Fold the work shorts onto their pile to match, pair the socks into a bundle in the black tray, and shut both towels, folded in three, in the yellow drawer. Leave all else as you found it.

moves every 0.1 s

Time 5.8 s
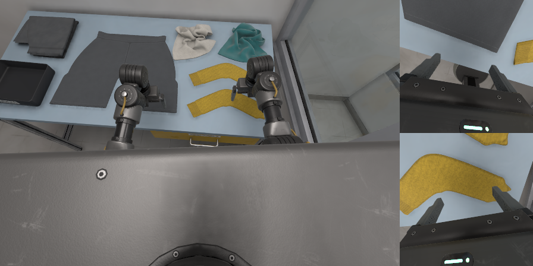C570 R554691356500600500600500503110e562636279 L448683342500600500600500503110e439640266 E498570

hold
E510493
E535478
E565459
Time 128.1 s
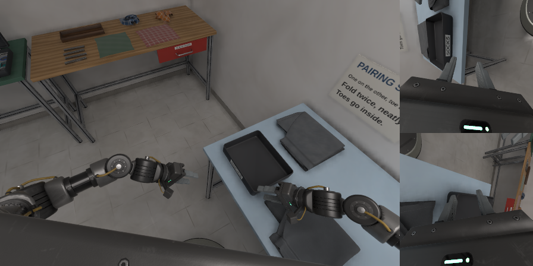C554 R561684307436567537444426537044e637617228 L495684321573567513435574484043e391628282 E508554

L501500500 B502500533
B502500522
R501500499 B501500511
L501500500 B506500503
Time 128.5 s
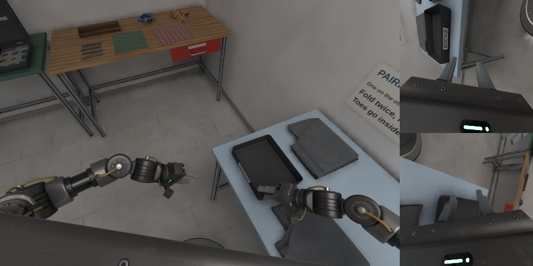C554 R562683307436567537444426537044e637617230 L495684321573567513435574484043e391628281 E508554

B518500500
B534500500
B547500500
B556500500
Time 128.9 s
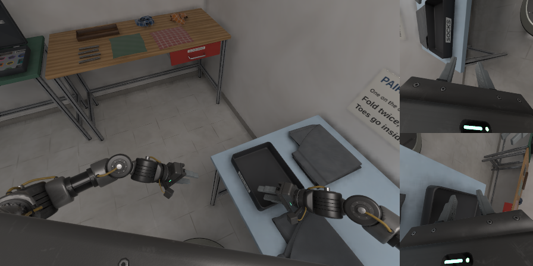C554 R562683307436567537444426536044e637617228 L495684322573567513435574485043e390628279 E508554

B558500500
B554500500
B544500500
B529500500
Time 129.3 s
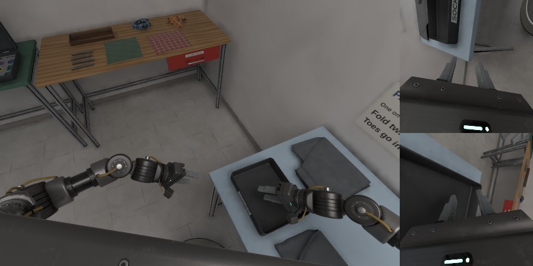C554 R561684306436567537444426537044e637617227 L495684321573567513435574484043e390628278 E508554

hold
B502500495
B500500487
B501500477
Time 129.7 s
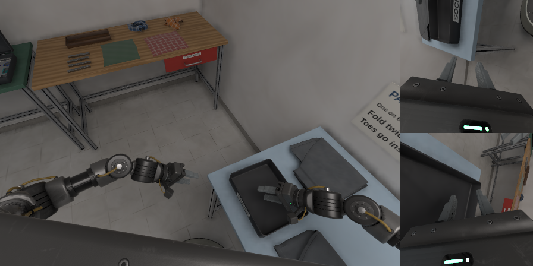C554 R562683307436567537444426536044e638617233 L495683322573567513435574485043e391628281 E508554

R502501501 B502500468
L502501503 B503500460
B504500451
B504500444
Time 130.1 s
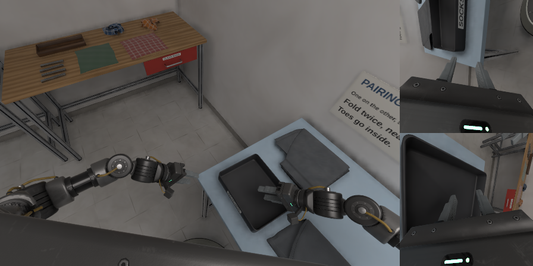C554 R562684306436567537444426537044e637617232 L495684321573567513435574484043e389628278 E508554

B504500436
L501500499 B505500431
R501500500 B505500426
B506500420
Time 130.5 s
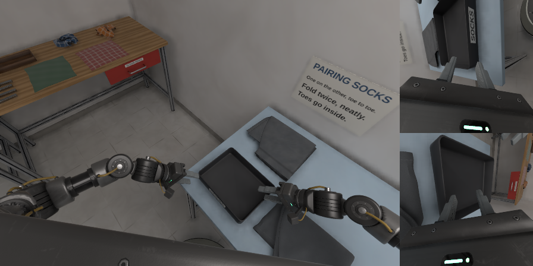C554 R562683306436567537444426537044e637617230 L495684321573567513435574484043e391628281 E508554

B506500418
B506500416
B506499412
R500500499 B507499412
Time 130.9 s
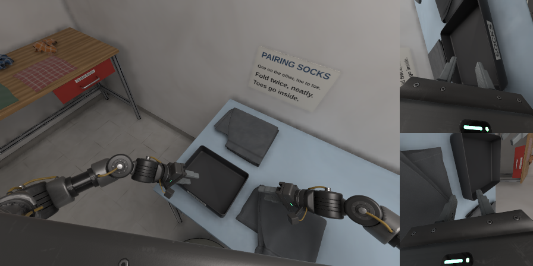C554 R562683306436567537444426537044e637617234 L495684321573567513435574484043e389628277 E508554

B507499412
B506499414
B506499418
L500499499 B506500420
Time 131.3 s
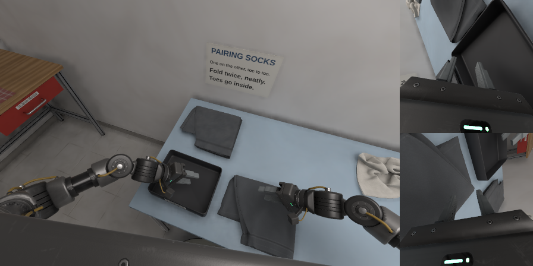C554 R562684306436567537444426537044e637617230 L495684321573567513435574484043e391628281 E508554

B505500424
B505500430
B505500435
B504500442
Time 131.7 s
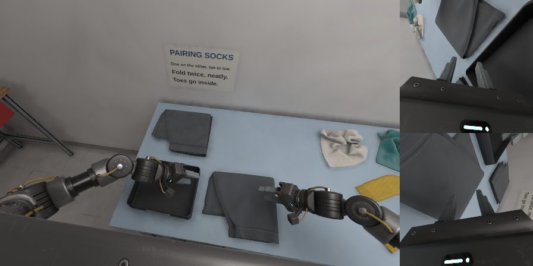C554 R562684306436567537444426537044e637617233 L495684321573567513435574484043e389628278 E508554

L499500500 B503500450
R499500500 B503500457
B503500466
L499500500 B502500475
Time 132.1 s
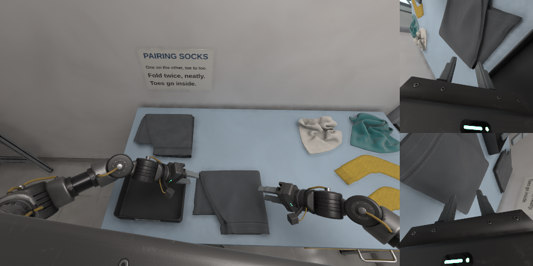C554 R562684306436567537444426537044e637617231 L495684321573567513435574484043e390628280 E508554

B501500485
R498499501 L498500500 B501500493
hold
R499500500
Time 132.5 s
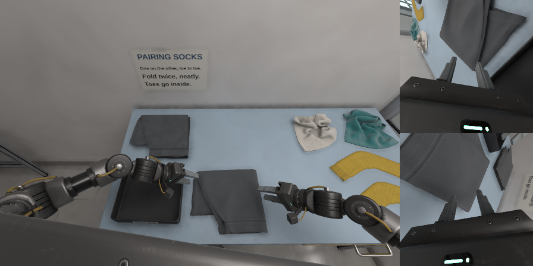C554 R562683307436567537444426537044e637617230 L495684321573567513435574484043e390628281 E508554

hold
hold
hold
R500500502497505502500 L501500501497495499500
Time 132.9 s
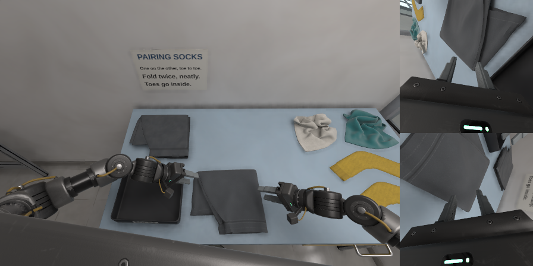C554 R562684307436567537444426537044e637617230 L495684321573567513435574484043e390628281 E508554

R500500504495510505500 L501501502493490498500
R500501506494513506500 L502501502491487497500
R500501506494513506500 L502500503492487497500
R500501506493513506500 L502500502492487497500
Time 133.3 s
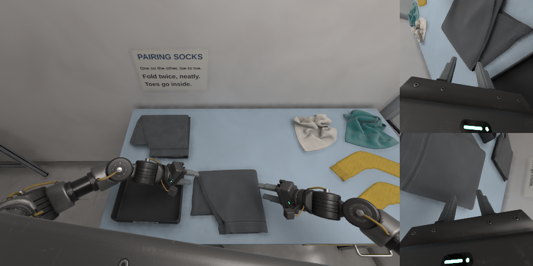C554 R562684309437565542458426552044e636619229 L496684322573566518442574464043e391630278 E508554

R500501506493513507500 L501501503492487496503
R500501506494513507500 L501501503492487496500
R500501505494513506500 L501501502491487497500
R501501505493514506500 L502500503491486497500
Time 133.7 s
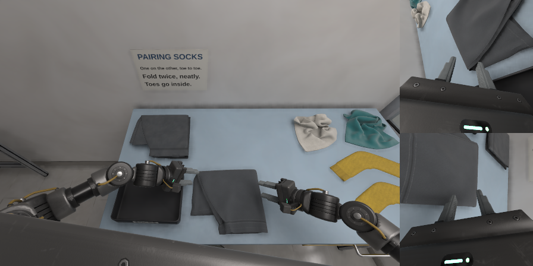C554 R562684311440564548476428565044e633621226 L496684323572565524454571446046e392632274 E508554

R501501506493514507503 L503501502491486497500
R500501507493514507500 L502501503491486497500
R500501507493514507500 L502501503491486497500
R500501506493514507500 L502502503491486497500
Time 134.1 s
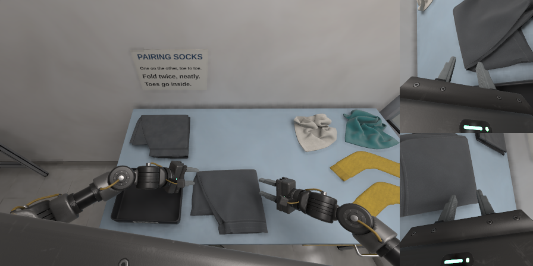C554 R562685314443563552494433574044e631624224 L497685324570565529468565431046e394635270 E508554

R500501506493514507500 L502502503491485496500
R500501506493515507500 L501501503491485496500
R500501507493515507500 L502501502491485497500
R500502506492514507500 L502501503491485497500
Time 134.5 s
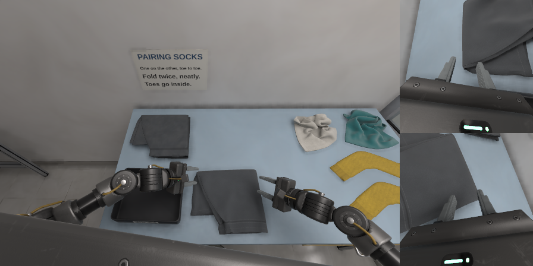C554 R562685317448563558519443580047e627627222 L498685326566566535489555417046e398638266 E508554

R500502507492515507500 L502502503490485497500
R500502507492515507500 L502502503490485496500
R499502507492516507500 L502502503490484496503
R500502507493515507500 L502503503490484496500
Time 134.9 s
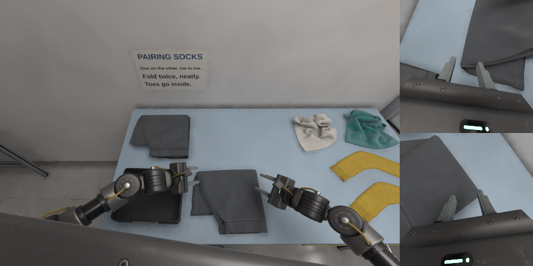C554 R562686319454565561542455579047e623630222 L499686327562568540510543410047e402640262 E508554

R500502506493515507500 L502502503490485497500
R501503507492515507500 L502503503490485497500
R500503508492515507503 L502502503490484497500
R500503508492514506500 L502503503491483497500
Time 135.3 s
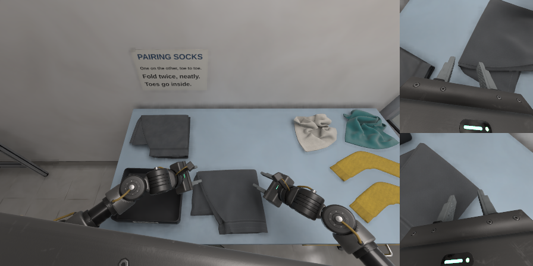C554 R562687322460567563559467573049e619633222 L499687328557571542529530409049e407643259 E508554

R500502507492512504500 L502503504492483497500
R500502507492511503500 L502504503492483498500
R500503507492511502500 L502503504493483498500
R500504507492511503500 L502503503493483498500
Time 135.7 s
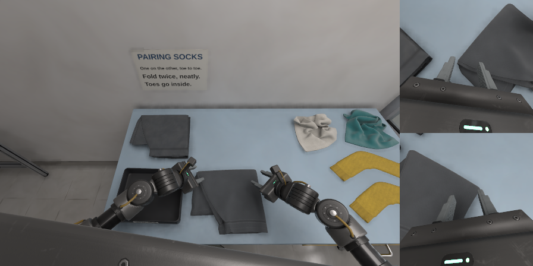C554 R562689325468573561574479564050e615636225 L500689330548574547554518418049e414646254 E508554

R501504508492511503500 L502504503492484498500
R501504508492511503500 L502504503492484499500
R500504507492511502500 L502503504493484499500
R500504507492510503500 L503503503493484498500
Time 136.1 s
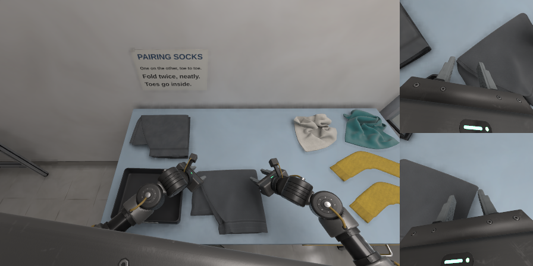C554 R562690328473578557584489554050e611638229 L501690331539578549571508430049e422648251 E508554

R500504507492510503503 L502503503493483498503
R500504507492510503500 L502504503492484498500
R500503507493510502500 L502504503493484499500
R500504506493510502500 L502504504493485499500
